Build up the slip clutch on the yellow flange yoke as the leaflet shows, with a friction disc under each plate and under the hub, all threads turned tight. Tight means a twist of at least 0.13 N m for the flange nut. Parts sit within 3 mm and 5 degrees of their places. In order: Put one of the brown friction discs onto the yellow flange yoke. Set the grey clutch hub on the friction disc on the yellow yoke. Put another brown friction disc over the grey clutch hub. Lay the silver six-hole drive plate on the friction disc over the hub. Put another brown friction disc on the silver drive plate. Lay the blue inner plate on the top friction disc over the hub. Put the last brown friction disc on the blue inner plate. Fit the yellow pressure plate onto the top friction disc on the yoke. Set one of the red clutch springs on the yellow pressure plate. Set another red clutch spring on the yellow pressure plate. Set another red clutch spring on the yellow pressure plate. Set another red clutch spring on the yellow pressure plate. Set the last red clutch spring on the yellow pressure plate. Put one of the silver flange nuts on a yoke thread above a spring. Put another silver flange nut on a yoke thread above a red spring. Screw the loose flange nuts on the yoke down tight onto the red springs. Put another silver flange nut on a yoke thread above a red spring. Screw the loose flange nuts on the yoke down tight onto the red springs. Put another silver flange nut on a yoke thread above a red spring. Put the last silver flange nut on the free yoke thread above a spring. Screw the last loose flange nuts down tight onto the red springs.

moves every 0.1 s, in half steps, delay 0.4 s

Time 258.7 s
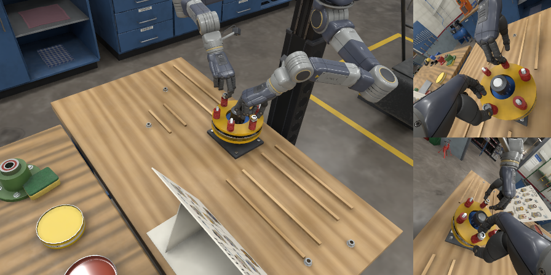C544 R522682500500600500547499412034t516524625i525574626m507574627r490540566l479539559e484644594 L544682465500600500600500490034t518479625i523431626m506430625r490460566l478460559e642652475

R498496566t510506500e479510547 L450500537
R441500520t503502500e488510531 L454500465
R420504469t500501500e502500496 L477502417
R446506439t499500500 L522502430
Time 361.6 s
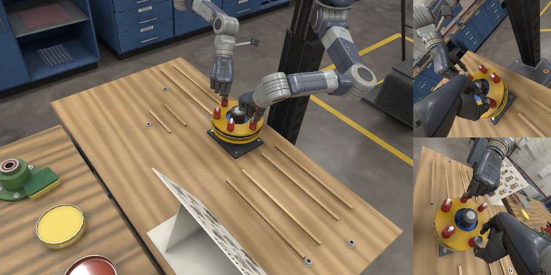C544 R524684497500600500494500400017t515524624i515569625m506543574r490540566l479539560e484634591 L547684466500600500532500405003t517464624i516439625m507455562r490457556l478459551e621647468

Lt498509500i500494500m500503504r501503503l501503503
Lt498506500i500498500m500502507r500502506l501501505
Lm500502508r500501504l500501503
Li500501500m500500506l500500502
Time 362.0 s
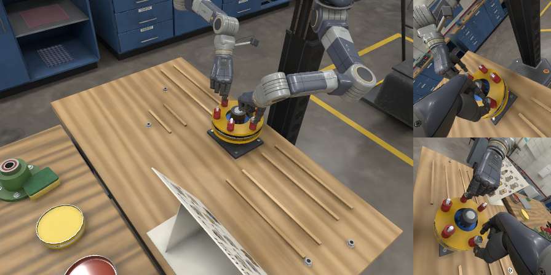C544 R524684497500600500494500400017t515524624i515569625m506543574r490540566l479539560e484634591 L547684466500600500532500405007t518468625i515436625m507455562r490457556l478459551e620647468

L504498504m500499504r500500502l500500502
L508498505m500499502r500500502
L508498505r500500502l501500502
Lr500500502
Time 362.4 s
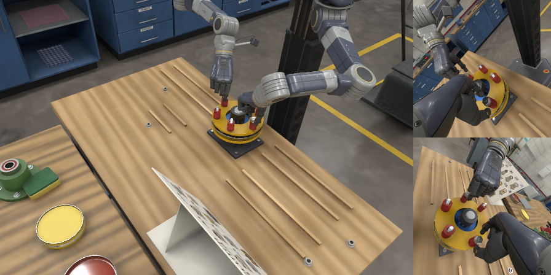C544 R524684497500600500494500400017t515524624i515569625m506543574r490540566l479539560e484634591 L547684466500600500532500405017t515476624i515431625m507457570r490460561l479461556e620647468

L500498504r500500502l500500502
Lr500500502
Ll500500501
hold
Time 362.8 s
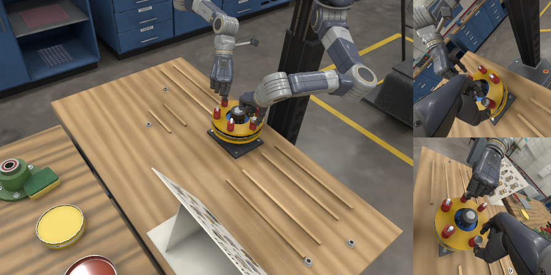C544 R524684497500600500494500400017t515524624i515569625m506543574r490540566l479539560e484634591 L548684467500600500532500405017t515476624i515431625m507457573r490460564l478461558e622647468

hold
L500498504500494500500
L500498502500490500500
L502498502500486500500
L502498504500480500500
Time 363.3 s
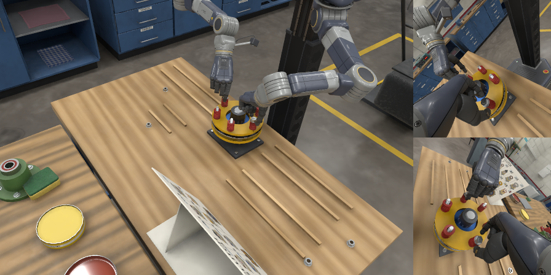C544 R524684497500600500494500400017t515524624i515569625m506543574r490540566l479539560e484634591 L548684467500600500532500405017t515476624i515431625m507457574r490460566l478461560e621647468

L500498504500478500500e522502505
L500498502500478500500
L500498502498478500500
L500500504498478500500
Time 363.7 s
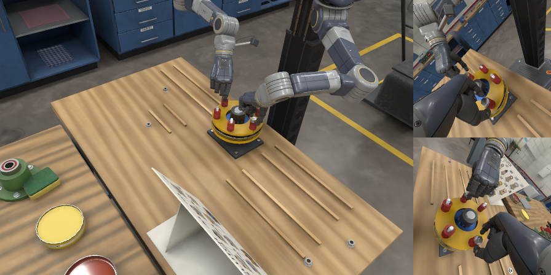C544 R524684497500600500494500400017t515524624i515569625m506543574r490540566l479539560e484634591 L548684467500600500539500408017t515476624i515431625m507457574r490460566l478461560e623648469

L500498504500478500500
L500498502500480500500
L500498502500480502500
L500498504500478502500
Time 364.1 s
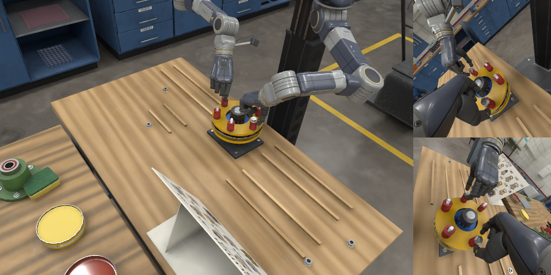C544 R524684497500600500494500400017t515524624i515569625m506543574r490540566l479539560e484634591 L548684467500600500554500416017t515476624i515431625m507457574r490460566l478461560e628649470

L502498502500478500500
L502498502500478500500e518498505
L500500504500478500500
L500500504498478500500
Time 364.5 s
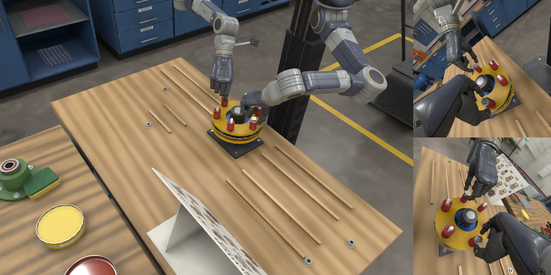C544 R524684497500600500494500400017t515524624i515569625m506543574r490540566l479539560e484634591 L548684466501600500565500424017t515476624i515431625m507457574r490460566l478461560e632651471

L500498502498478500500
L500498502500480500500
L500500502500480500500
L500500504500478500500
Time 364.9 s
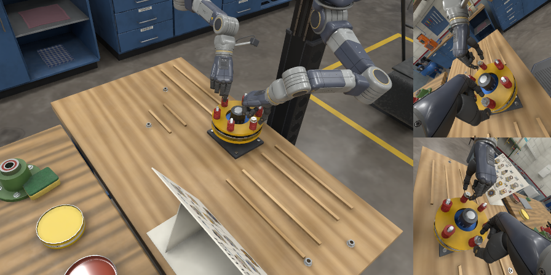C544 R524684497500600500494500400017t515524624i515569625m506543574r490540566l479539560e484634591 L548684466500600500577500437017t515476624i515431625m507457574r490460566l478461560e636651473

L500498504500478500500
L502498502500478500500
L502498502500478500500e514496505
L500498504500480500500
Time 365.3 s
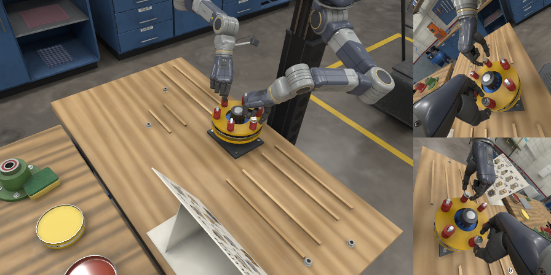C544 R524684497500600500494500400017t515524624i515569625m506543574r490540566l479539560e484634591 L548684466500600500588500452017t515476624i515431625m507457574r490460566l478461560e639653474

L500498502500480500500
L500500502498478500500
L500498504498478500500
L500498504500480500500
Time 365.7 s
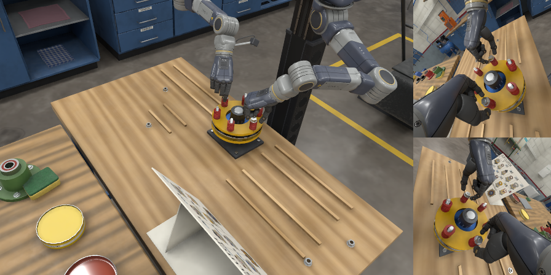C544 R524684497500600500494500400017t515524624i515569625m506543574r490540566l479539560e484634591 L548684466500600500594500466017t515476624i515431625m507457574r490460566l478461560e643653476

L500498502500484500500
L500498502500488500500
hold
L502500502500498500500
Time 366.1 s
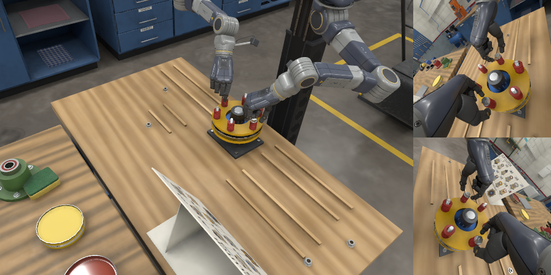C544 R524684497500600500494500400017t515524624i515569625m506543574r490540566l479539560e484634591 L548684466500600500599500484017t515476624i515431625m507457574r490460566l478461560e645653477

hold
L500498504
Lt500496500i500503500
hold
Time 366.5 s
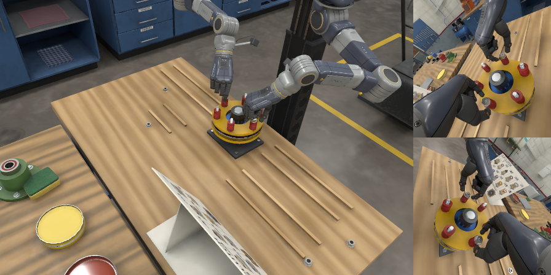C544 R524684497500600500494500400017t515524624i515569625m506543574r490540566l479539560e484634591 L548684466500600500600500493017t515476624i515431625m507457574r490460566l478461560e646653478

Lt500496500i500503500
Lt500496500i500503500
Lt500496500i500503500
Lt500496500i500504500
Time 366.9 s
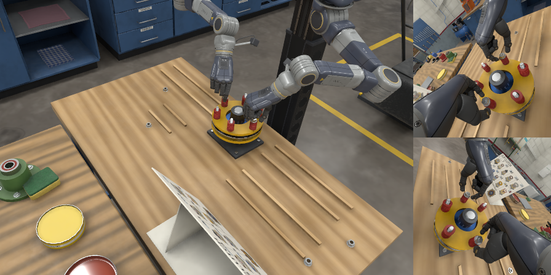C544 R524684497500600500494500400017t515524624i515569625m506543574r490540566l479539560e484634591 L548684466500600500600500493015t515474624i515432625m507457574r490460566l478461560e646653478

Lt500497500i500504500
Lt500496500i500502500
Li500499500
Lt500493498i501508498
Lt502479491i504523491m500500498r500500497l501500498
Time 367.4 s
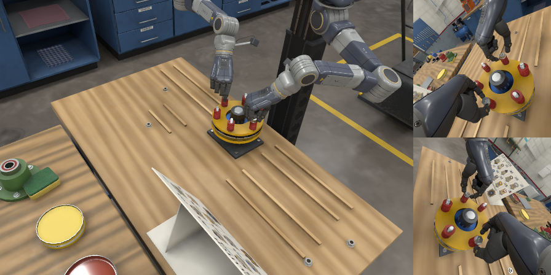C544 R524684497500600500494500400017t515524624i515569625m506543574r490540566l479539560e484634591 L548684466500600500600500493008t516469624i516436625m507457574r490460566l478461560e646653478

Lt504467483i507535482m500500497
Lt504465481i507536480m500500497r500500497l501500497
Li507536480m500500497r500500497
Lm500500497r500500497l501500497
Lm500500497r500500497
Lm500500497r500500497l500500498
Lm500500497r500499497l500500498
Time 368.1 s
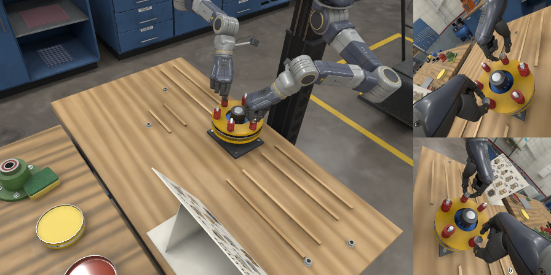C544 R524684497500600500494500400017t515524624i515569625m506543574r490540566l479539560e484634591 L548684466500600500600500493002t516465623i516439625m507456571r490460563l479461557e646654478

hold
Lt505465482m500500497r500499498l500499498
hold
hold
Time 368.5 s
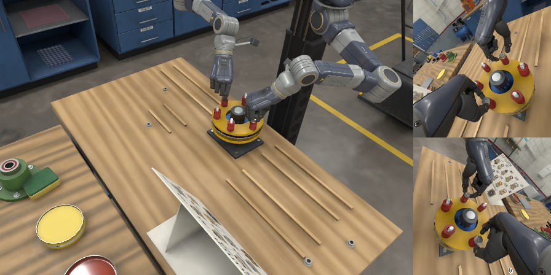C544 R524684497500600500494500400017t515524624i515569625m506543574r490540566l479539560e484634591 L548684466500600500600500493002t516464623i516439625m507456567r490460559l479461554e646654478

L500498502498512500500m499499499r499499499l500499499
L500498502498526500500
L500498502500530500500e483492489
L500498502500530500500r500498499l500499500
